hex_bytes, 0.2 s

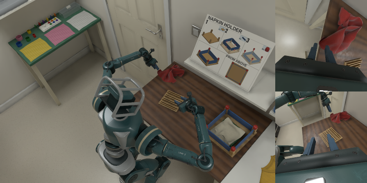R 80 1371 975, -46 48 75, 85 0 52, 40. L -66 1552 1451, 40 92 -1, 66 -30 -68, 26. Base. Camera 2369, -11 78 61, 99 14 0

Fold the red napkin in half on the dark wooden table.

80D7FC8098048087EDA3183580883C7FB7FC82FC29800800800
